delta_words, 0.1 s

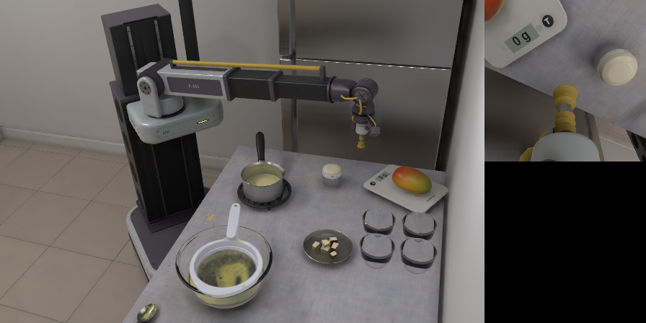R 315 891 1371, 0 100 0, -91 0 -42, 40. Camera 1031, -4 56 83, 100 8 0

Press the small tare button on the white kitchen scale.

done
